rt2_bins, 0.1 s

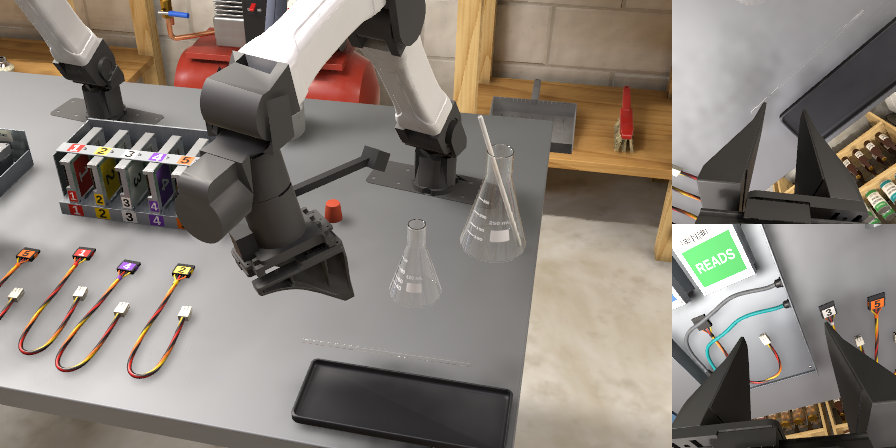R 400 -293 119, -4 3 -100, 0 100 3, 75. L 429 314 93, -4 24 -97, 66 74 16, 34. Camera 1101 639 701, -73 -36 -58, -41 91 -3

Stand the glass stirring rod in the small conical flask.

0 128 128 128 128 128 128 0 127 130 126 133 134 115 139
